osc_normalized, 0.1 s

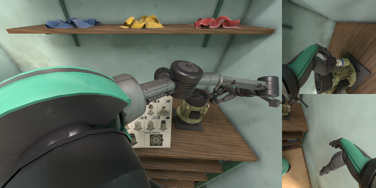R 259 -375 481, 0 0 -100, 99 14 0, 96, tips 15 -12 123, 21 106 124, 4 106 125, -13 107 122, -28 104 102. L 625 203 198, -29 41 -87, -81 -58 0, 28, tips 16 -25 124, 24 -69 126, 6 -67 125, -10 -43 56, -22 -41 51. Base. Head 57 39. Camera 50 73 586, 42 65 -63, 84 -55 -1

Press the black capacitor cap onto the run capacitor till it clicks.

[0.000, 0.000, 0.000, 0.000, 0.000, 0.000, -1.00, 0.000, 0.000, 0.000, 0.000, 0.000, 0.000, 0.000, 0.000, 0.000, 0.000, 0.000, 0.000, 0.000, 0.000, 0.000, 0.000, 0.001, -0.022, 0.000, 0.000, 0.000, 0.73, 0.000, 0.000, 0.000, 0.000, 0.000, 0.000, 0.000, 0.000, 0.000, 0.000, 0.000, 0.000, 0.000, 0.000, 0.000, 0.000, 0.000, 0.000, 0.000, 0.000]
